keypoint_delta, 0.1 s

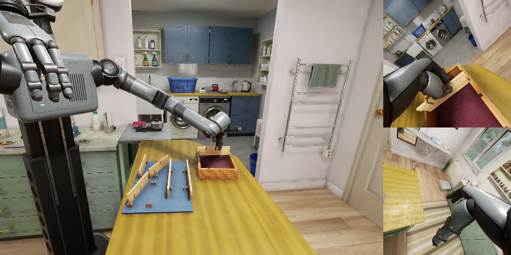R -276 45 370, 0 100 0, 82 0 -57, 96, tips 17 -13 122, 29 106 123, 6 107 125, -18 107 121. L 162 412 975, 2 99 11, -4 11 -99, 0, tips 17 -40 123, 24 -56 125, 6 -55 124, -13 -42 57. Base. Camera 1363, 1 30 96, 100 -2 0

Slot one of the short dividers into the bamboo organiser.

R500500500 L498506500502499501502499501t505470485i499517492m500515492r500501500 B500500500
